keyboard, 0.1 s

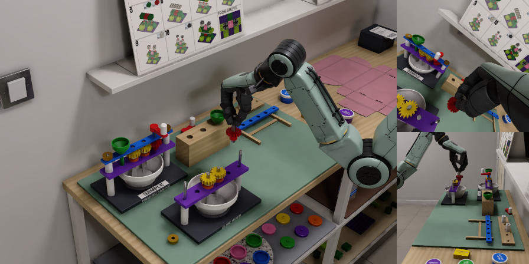R 117 764 1163, -2 100 3, -65 -3 76, 0, tips 20 45 148, 31 62 149, 8 65 150, -14 52 67. Base. Camera 1000, 1 57 82, 100 -3 0

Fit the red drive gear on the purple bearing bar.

> a4 f6 s18 q1
